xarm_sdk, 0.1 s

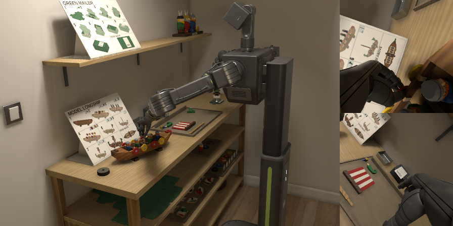R 401 -330 1093, 0 0 -100, 96 26 0, 61, tips 13 -11 103, 13 89 104, 5 37 63, -9 34 56, -18 33 50. L 549 205 915, 4 34 -94, -95 32 8, 2, tips 13 -31 104, 19 -46 105, 6 -45 105, -8 -35 47, -18 -35 43. Base. Camera -437 1563 1574, 49 -82 -30, -86 -50 -4
right.set_servo_cartesian([401.1, -329.7, 1093.0, -180.0, 0.2, 105.2])
right.set_gripper_position(644)
right.move_thumb(12.8, -10.9, 103.1)
right.move_index(12.8, 88.8, 103.9)
right.move_middle(5.1, 36.8, 62.5)
right.move_ring(-8.6, 34.0, 55.6)
right.move_little(-17.6, 33.1, 49.6)
left.set_servo_cartesian([548.7, 204.8, 915.1, 175.3, 19.8, -110.2])
left.set_gripper_position(20)
left.move_thumb(13.0, -30.7, 103.9)
left.move_index(19.4, -45.6, 105.4)
left.move_middle(6.1, -44.8, 105.2)
left.move_ring(-8.1, -35.2, 47.3)
left.move_little(-18.3, -34.9, 42.6)
base.move(0.0, 0.0, 0.0)

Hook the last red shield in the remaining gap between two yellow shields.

right.set_servo_cartesian([414.1, -341.1, 1090.3, -180.6, 2.0, 104.2])
right.set_gripper_position(539)
right.move_thumb(12.8, -2.4, 104.1)
right.move_index(12.8, 80.8, 104.9)
right.move_middle(5.0, 36.6, 62.9)
right.move_ring(-8.7, 33.8, 54.7)
right.move_little(-18.2, 33.1, 49.0)
left.set_servo_cartesian([548.8, 204.6, 914.9, 175.3, 19.8, -110.1])
left.set_gripper_position(0)
left.move_thumb(14.0, -33.2, 102.9)
left.move_index(19.4, -44.1, 104.9)
left.move_middle(5.6, -42.8, 104.7)
left.move_ring(-8.1, -35.3, 47.3)
left.move_little(-18.1, -35.0, 42.5)
